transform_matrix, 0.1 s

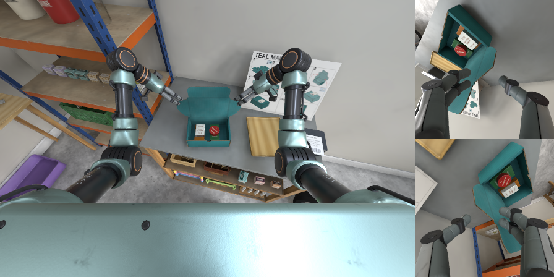R 603 -151 216, 19 53 -82, -79 58 19, 49, tips 0 -33 145, 12 33 146, -12 33 147. L 603 146 217, 18 -54 -82, 79 58 -21, 50, tips 0 34 145, 12 -33 146, -12 -33 146. Base. Head 0 60. Camera 122 0 687, 50 0 -87, 0 -100 0
right matrix: -0.578 -0.793 0.193 0.603 -0.616 0.579 0.534 -0.151 -0.535 0.190 -0.823 0.216; gripper: 0.049; thumb: 0.000 -0.033 0.145; index: 0.012 0.033 0.146; middle: -0.012 0.033 0.147
left matrix: -0.589 0.788 0.178 0.603 0.611 0.579 -0.539 0.146 -0.528 -0.209 -0.823 0.217; gripper: 0.050; thumb: 0.000 0.034 0.145; index: 0.012 -0.033 0.146; middle: -0.012 -0.033 0.146
base: 0.000 0.000 0.000
head: 0.001 1.047

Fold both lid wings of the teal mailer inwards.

right matrix: -0.580 -0.791 0.194 0.603 -0.614 0.581 0.534 -0.152 -0.535 0.191 -0.823 0.217; thumb: 0.000 -0.034 0.145
left matrix: -0.584 0.790 0.188 0.603 0.613 0.581 -0.535 0.147 -0.532 -0.197 -0.824 0.216; middle: -0.012 -0.034 0.146
